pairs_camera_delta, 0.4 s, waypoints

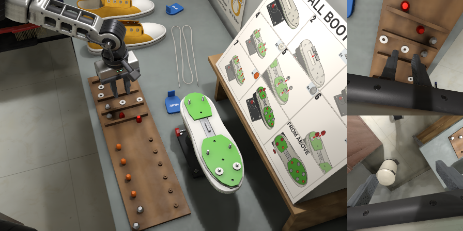R -147 245 464, 0 61 79, 9 -79 61, 110. L -153 -71 1073, 0 62 79, -90 34 -27, 26. Base. Camera 873, 0 -61 -79

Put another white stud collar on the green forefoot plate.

R: position x=+0 y=+0 z=+0 | L: position x=-3 y=+26 z=+40 rotation rx=+0.1 ry=+0.1 rz=+0.0 | base forward=+0 left=+0 turn_left=+0.0
